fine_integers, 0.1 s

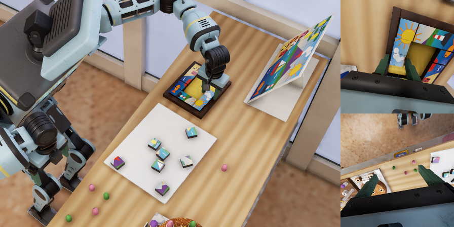R 357 -244 224, 0 0 -100, 0 100 0, 110. L 531 421 32, -1 0 -100, -100 2 1, 43. Base. Camera 1023 -700 1579, -29 50 -81, 82 57 5
35671,-24364,22362,-3,31414,2,11000,53091,42063,3155,21976,-22338,-94,4332,0,0,0

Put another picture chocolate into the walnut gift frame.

35686,-24371,22353,-8,31415,5,11000,53087,42064,3176,21981,-22333,-98,4987,2,6,0
